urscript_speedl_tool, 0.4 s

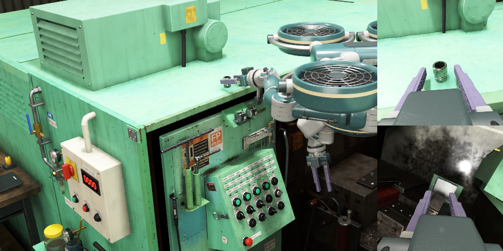R 467 1021 1585, 16 95 -28, -80 29 52, 34. L 122 600 1731, -55 26 79, 82 0 57, 54. Camera 2190, -3 41 91, 100 6 0

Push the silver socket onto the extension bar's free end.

speedl(in_tool([0.000, 0.000, 0.000, 0.00, 0.00, 0.00]), a=5) # right
rq_move(147) # right
speedl(in_tool([-0.001, 0.000, 0.038, 0.00, 0.00, 0.00]), a=5) # left
rq_move(82) # left
